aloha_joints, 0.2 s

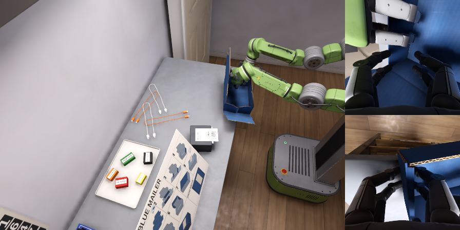R joints -5 0 52 55 49 -117 -49, 583 -106 27, 18 19 -96, -11 98 17, 11, tips 19 -9 142, 18 18 145, -18 21 145, -18 -6 145. L joints -13 6 60 36 56 -90 -37, 637 -55 85, 30 -56 -77, -14 78 -61, 49, tips 18 32 146, 18 -33 147, -18 -32 147, -18 31 147. Torso joints 692. Base. Camera 579 966 1036, 27 -55 -79, -94 -32 -9
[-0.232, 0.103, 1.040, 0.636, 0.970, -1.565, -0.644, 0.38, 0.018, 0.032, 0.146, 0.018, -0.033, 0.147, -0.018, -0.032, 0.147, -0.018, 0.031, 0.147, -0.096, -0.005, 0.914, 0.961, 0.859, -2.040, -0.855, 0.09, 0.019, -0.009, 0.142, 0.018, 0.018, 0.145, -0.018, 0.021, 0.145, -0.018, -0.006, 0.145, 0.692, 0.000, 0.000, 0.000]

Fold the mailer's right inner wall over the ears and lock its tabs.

[-0.233, 0.101, 1.035, 0.638, 0.966, -1.558, -0.651, 0.38, 0.018, 0.032, 0.147, 0.018, -0.032, 0.147, -0.018, -0.032, 0.147, -0.018, 0.032, 0.147, -0.095, -0.007, 0.914, 0.965, 0.860, -2.036, -0.859, 0.00, 0.019, 0.005, 0.134, 0.018, -0.016, 0.125, -0.018, -0.014, 0.127, -0.018, 0.030, 0.120, 0.692, 0.000, 0.000, 0.000]
